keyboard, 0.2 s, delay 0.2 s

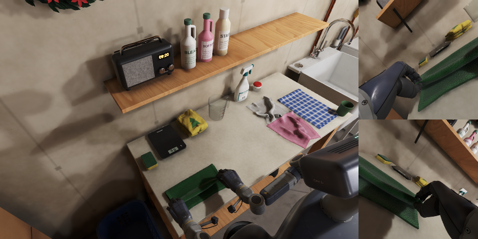R 165 1024 549, -31 81 51, -42 -59 69, 0, tips 17 46 121, 23 60 126, 5 58 125, -13 53 122, -28 55 109. L -57 1022 415, -31 81 50, 42 59 -69, 0, tips 16 -45 122, 19 -61 126, 3 -58 126, -13 -52 122, -28 -55 110. Base. Camera 1055, -3 72 69, 100 5 0

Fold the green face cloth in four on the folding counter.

-
